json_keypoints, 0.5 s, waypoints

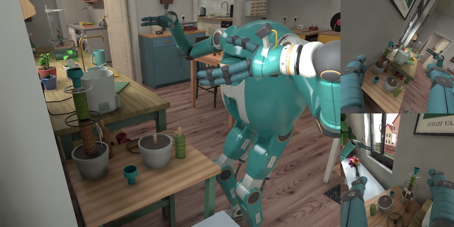R 387 -237 559, 58 81 -7, 80 -55 22, 126, tips 0 -75 146, 12 74 147, -12 74 147. L 457 422 533, 52 -85 -7, -75 -50 44, 126, tips 0 75 145, 12 -74 147, -12 -74 147. Base. Camera 774 948 665, -31 -86 -41, -93 36 -4
{"right": {"points": [318.1, -334.7, 566.8, 328.4, -196.7, 542.8, 446.0, -277.3, 574.8], "thumb": [0.0, -74.9, 145.6], "index": [11.5, 73.6, 146.7], "middle": [-11.5, 73.6, 146.7]}, "left": {"points": [394.2, 524.2, 541.9, 402.2, 385.9, 565.4, 511.6, 458.6, 501.4], "thumb": [0.0, 75.2, 145.4], "index": [11.5, -74.1, 146.5], "middle": [-11.5, -74.1, 146.5]}, "base": [0.0, 0.0, 0.000]}

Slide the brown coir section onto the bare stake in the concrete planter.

{"right": {"points": [317.6, -336.1, 566.9, 328.0, -198.0, 543.0, 445.6, -278.6, 575.1]}, "left": {"points": [393.7, 522.9, 543.0, 401.8, 384.6, 566.4, 511.2, 457.4, 502.5]}, "base": [3.0, 9.8, -0.007]}
